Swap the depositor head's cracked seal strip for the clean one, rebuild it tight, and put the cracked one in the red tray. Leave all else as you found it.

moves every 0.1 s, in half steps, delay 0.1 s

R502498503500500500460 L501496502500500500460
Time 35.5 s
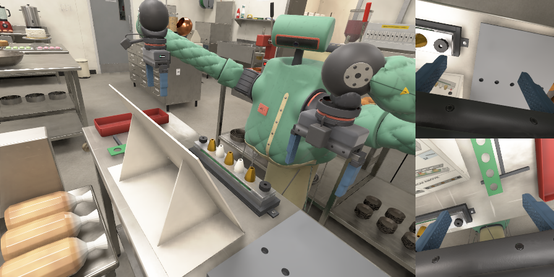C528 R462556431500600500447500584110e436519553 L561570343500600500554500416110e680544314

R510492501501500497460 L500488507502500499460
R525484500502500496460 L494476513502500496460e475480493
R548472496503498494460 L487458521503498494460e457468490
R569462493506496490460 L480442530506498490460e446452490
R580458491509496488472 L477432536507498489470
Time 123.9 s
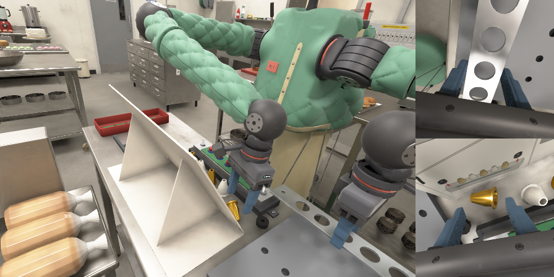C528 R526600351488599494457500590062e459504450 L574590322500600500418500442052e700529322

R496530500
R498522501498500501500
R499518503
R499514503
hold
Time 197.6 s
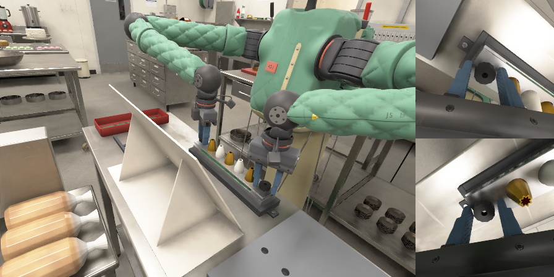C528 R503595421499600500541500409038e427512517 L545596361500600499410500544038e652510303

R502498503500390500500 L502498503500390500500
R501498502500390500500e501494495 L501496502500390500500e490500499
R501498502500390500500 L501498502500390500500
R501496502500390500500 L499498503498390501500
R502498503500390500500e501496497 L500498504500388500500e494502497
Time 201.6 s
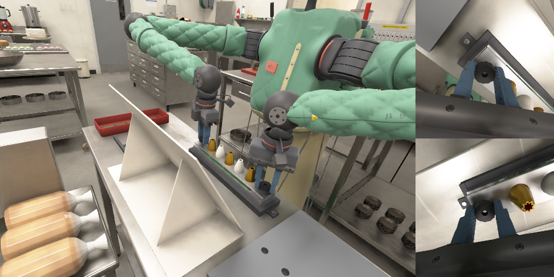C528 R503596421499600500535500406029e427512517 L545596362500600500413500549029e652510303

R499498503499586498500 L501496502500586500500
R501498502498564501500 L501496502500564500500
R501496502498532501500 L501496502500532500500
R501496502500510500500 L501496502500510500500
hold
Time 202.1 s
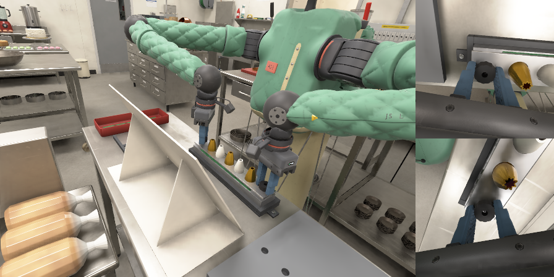C528 R503596421500600500477500403029e427514517 L545596362500600500456500590029e652510303

hold
R499496503500476500510e501496497 L499496503500476500510e487492498
R499496503500450500500 L499496503500450500509
R499496503500422500500 L501496502498422501500
R502498503500400500500e502494496 L501496502498400501500e492504498
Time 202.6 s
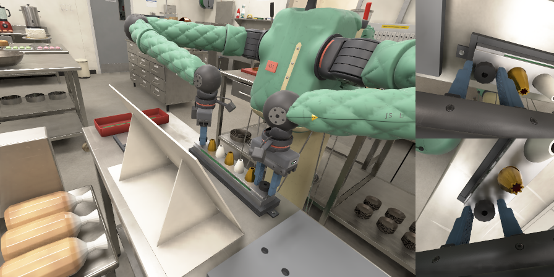C528 R503596421500600500501500400038e427513517 L545596362500600500435500576039e651509303

R502498503500390500500 L500498504500390500500
R502498503500388500500e501494495 L500496504500388500500e492502498
R501498502500388500500 L501498502500388500500
R501496502500390500500e501494495 L501496502500390500500e496504498
R499496503500390500500 L502496503500390500500
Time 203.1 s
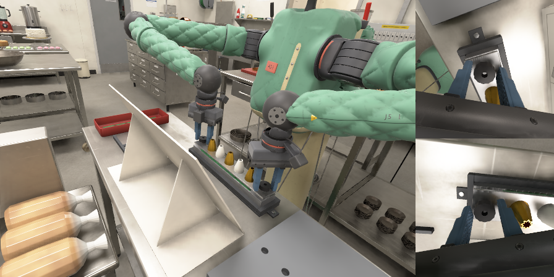C528 R503596421500600500587500451038e427511517 L545596361500600500402500482038e652511303

R499498503500392500500e501496497 L500498504498392501500e489500497
R502498503500390500500 L499498503498390501500
R502496503500388500500e501494495 L499496503500388500500e492500498
R502498503500390500500 L502498503501390502500
R501498502500392500500e501496497 L501496502498392501500e494502497
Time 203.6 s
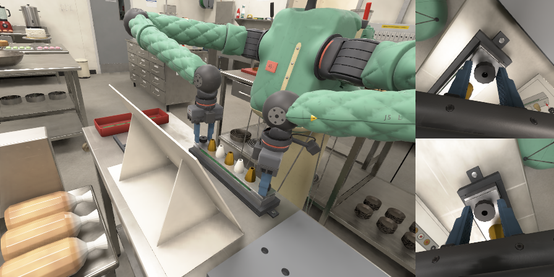C528 R503596421500600500586500551038e428508516 L545596362500600500466500406038e652511303

R501498502500390500500 L501496502500390500500
R499498503500390500500e501496497 L499496503500390500500e494502497
R499498503500388500500 L502498503500388500500
R501496502500390500500 L502498503500390500500e495502499
R501496502500388500500 L502498503498388501500
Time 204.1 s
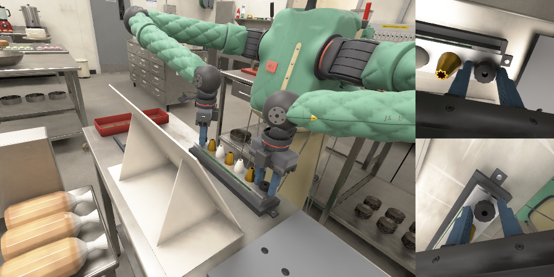C528 R503596421500600500501500600038e428506516 L545596362500600500564500423038e652512303

R501496502500388500500e501496495 L499496503498388501500e494502497
R502498503500388500500 L499496503501388502500
R501498502500394500500e501496495 L501496502501394502500e497502499
R499498503500414500500 L502498503500414500500
R499498503500440500462 L501496502500440500462
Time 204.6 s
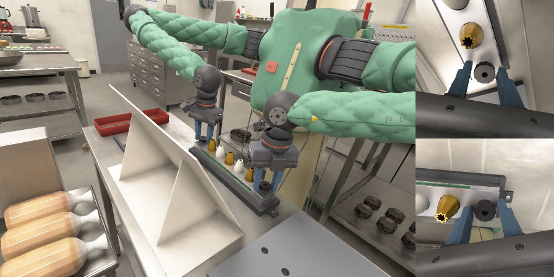C528 R503596421500600500415500553038e428504515 L545596362500600500599500514038e653513303

R500498504500490500500 L501496502500490500500
R502498503500538500500 L502498503500538500500
R502498503500576500500e500504496 L500498504500574500500e490494499
R502498503500600500500 L500498504500600500500
R502498503500610500500 L500498504500612500500e487492498
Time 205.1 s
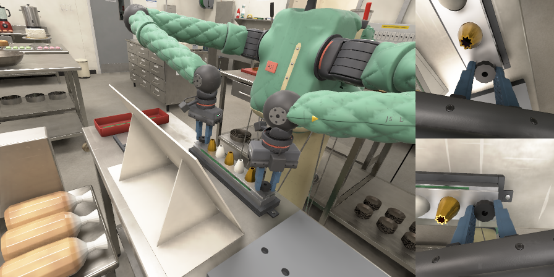C528 R503596421500600500430500571029e428504515 L545596361500600500600500491028e653513303

R502498503500610500500 L502498503500610500500
R502498503500612500500e500512496 L502498503500612500500
R502498503500612500500 L502498503500614500500
R501498502500610500500e499512498 L502498503500612500500e490494499
R501498502500610500500 L502498503500612500500
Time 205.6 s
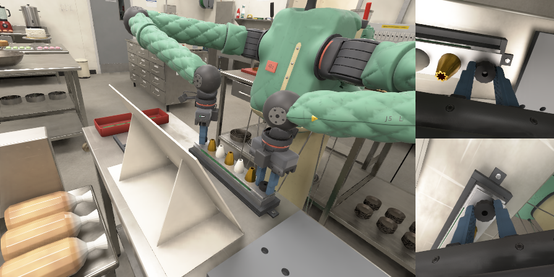C528 R503596421500600500526500597029e428506516 L545596362500600500542500409028e653513303

R501498502500610500500e500512496 L502498503500612500500
R501498502500612500500 L502498503499612498500
R501498502500612500500e498512501 L502498503499612498500e486494496
R501498502500612500500 L502498503500612500500
R501498502498610501500e500512500 L501498502500610500500e487494498
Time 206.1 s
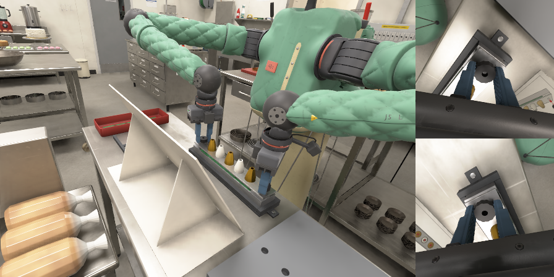C528 R503596421500600500597500526029e428508516 L545596362500600500442500418028e652511303

R501498502498610501500 L501498502499610498500
R501496502498612501500e498512501 L501498502499612498500
R501496502498608501500 L501498502500610500500e493496500
R501496502500610500500 L501498502499612498500
R501498502500490500500e499504498 L501496502500490500500
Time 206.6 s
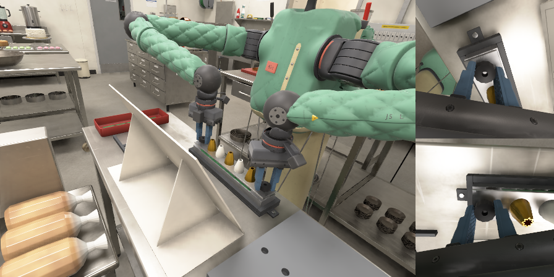C528 R503596421500600500571500429029e427511517 L545596362500600500400500508029e652511303

hold
hold
hold
hold
R499498503500524500500 L500496504500524500500
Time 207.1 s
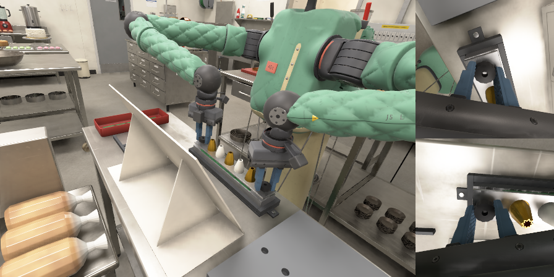C528 R503596421500600500580500440029e427510517 L545596362500600500400500494028e652511303

R499498503500550500500 L500496504500550500500
R501498502500578500500 L499496503498582501500e490494499
R501498502500596500500 L501496502498600501500
R501498502500586500500e500508496 L501496502500588500500
R501498502500564500500 L499498503500566500500
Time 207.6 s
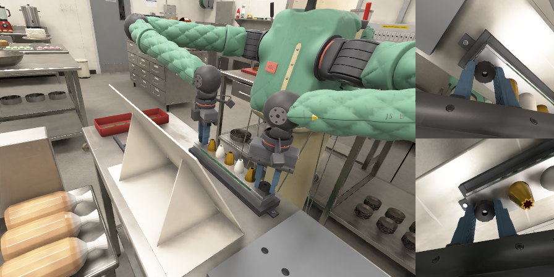C528 R503596421500600500530500405029e427512517 L545596362500600500415500552029e652510303

R499498503500534500500 L499498503498538501500
hold
R502498503
hold
R502498503498498501510
R502498503498478501500
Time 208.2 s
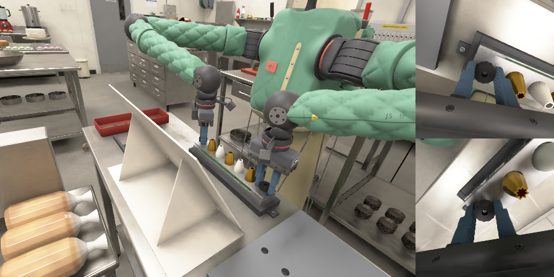C528 R503596421500600500509500400028e427513517 L545596362500600500429500570029e652510303

R502498503500452500500
R499498503500422500500e501496497
R499496503500404500500
R501496502500416500500
R501496502500442500462e500496496
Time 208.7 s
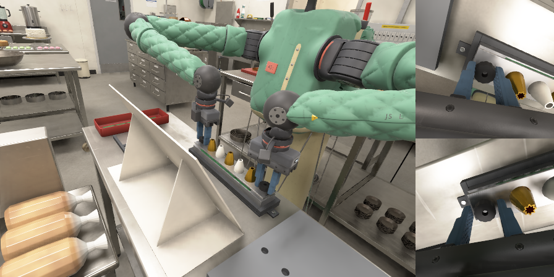C528 R503596421500600500559500419038e427512517 L545596362500600499429500570029e652511303

R502498503500490500500
R501498502500536500500
R501498502500576500500
R502498503500598500500e499512498
R502498503498588501500
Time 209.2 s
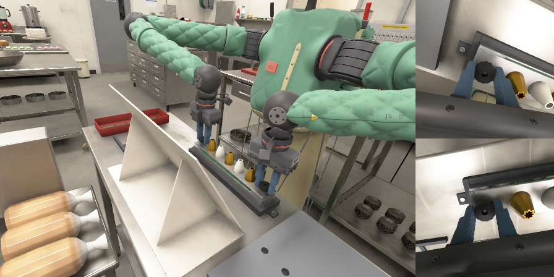C528 R503596421500600500555500417029e427512517 L545596362500600499429500570029e652510303

R501498502498566501500
R499498503500538500500
hold
hold
L501496502500500500500
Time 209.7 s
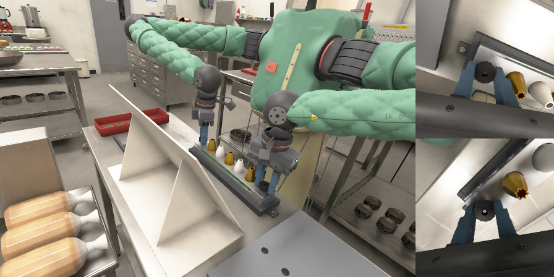C528 R503596421500600500510500400029e427513517 L545596362500600499429500570029e652510303

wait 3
R499498503500502500510 L501496502500500500510
hold
hold
L500498504
R502496503 L500496504
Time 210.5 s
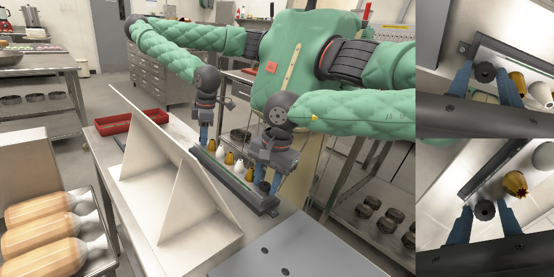C528 R503596421500600500509500400039e427513517 L545596361500600500429500570039e652511303

R502480503 L502478503
R502456503500500500540 L502454503500500500540
R503426505500500500540 L504426502500500500540
R503404510500500500540e503446514 L510404501502500499540
R503392517499500498531 L518392499502498499540
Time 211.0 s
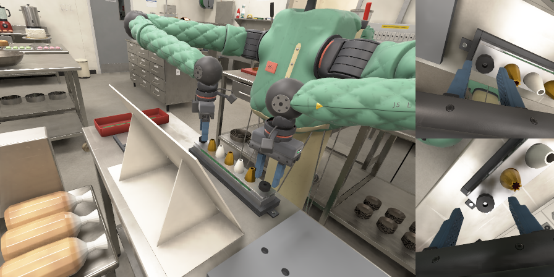C528 R503587421500600500509500400079e427508519 L545587362500600500429500571049e654509304

R504394523 L524394498500500500539e532478512
R504416523500500500500 L521414500
R503438517 L516436500
R500468509 L507468500
R500488504 L503488501
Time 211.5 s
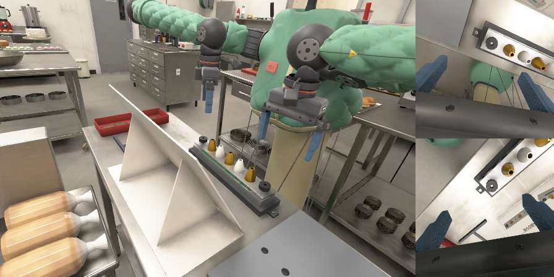C528 R504563426500600499509499400110e429494526 L550563361499600500429499570110e664505307

hold
hold
hold
hold
hold
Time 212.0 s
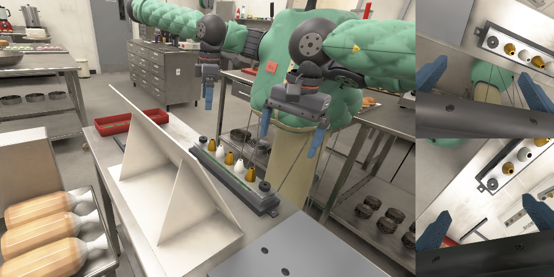C528 R504562426500600500509500400110e429494526 L550562361500600500429500570110e664505307

hold
R501498502
hold
L502496503
hold
